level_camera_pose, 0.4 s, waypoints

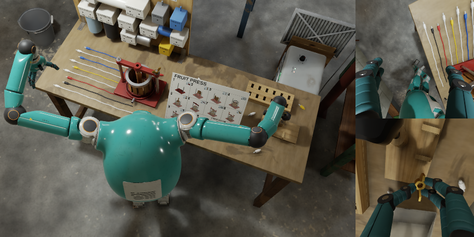R 538 1699 809, -1 100 0, -8 0 -100, 7, tips 0 -4 144, 12 25 147, -12 16 145. L -635 1456 939, 0 100 1, 72 -1 70, 126, tips 0 75 145, 12 -74 147, -12 -74 147. Base. Camera 1771, 2 90 44, 100 -3 0
R634925452499600500492500400007t500500500i500500500m500500500 L341864485500600501572499570126t500500500i500500500m500500500 B500500500

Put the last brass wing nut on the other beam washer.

R626915473499600499531499405000t500514493i500480493m500491497
